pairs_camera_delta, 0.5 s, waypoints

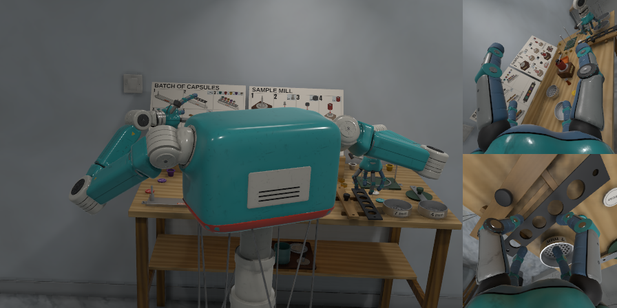R 520 128 2040, -5 94 32, 100 4 3, 69, tips 0 -41 123, 42 0 123, 0 42 123, -42 0 123. L -133 -130 1856, 79 -10 60, 61 26 -75, 126, tips 0 73 123, 73 0 123, 0 -73 123, -73 0 123. Base. Camera 844, 4 -95 -32

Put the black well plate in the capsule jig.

R: position x=-2 y=+51 z=+15 rotation rx=+0.0 ry=+0.2 rz=+0.5 grip=+1 thumb thumb_x=+0 thumb_y=+1 thumb_z=+0 index index_x=+1 index_y=+0 index_z=+0 middle middle_x=+0 middle_y=+1 middle_z=+0 ring ring_x=-1 ring_y=+0 ring_z=+0 | L: position x=+0 y=+0 z=+0 | base forward=+0 left=+0 turn_left=+0.0
